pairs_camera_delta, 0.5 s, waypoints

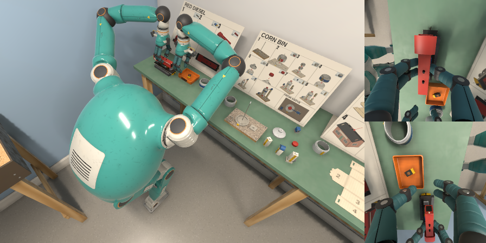R 0 -291 1022, -4 60 80, -65 60 -47, 34, tips 0 -27 146, 12 25 147, -12 25 147. L -107 -356 1079, -7 62 78, 65 -56 51, 16, tips 0 15 144, 12 -18 146, -12 -18 146. Base. Camera 1588, 4 -60 -80

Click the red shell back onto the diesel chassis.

R: position x=+0 y=+0 z=+0 grip=-1 thumb thumb_x=+0 thumb_y=+0 thumb_z=+0 index index_x=+0 index_y=+0 index_z=+0 middle middle_x=+0 middle_y=+0 middle_z=+0 | L: position x=+4 y=+6 z=+18 rotation rx=-0.2 ry=-0.5 rz=+0.2 grip=-15 thumb thumb_x=+0 thumb_y=-25 thumb_z=-14 index index_x=+0 index_y=+23 index_z=-9 middle middle_x=+0 middle_y=+23 middle_z=-10 | base forward=+0 left=+0 turn_left=+0.0
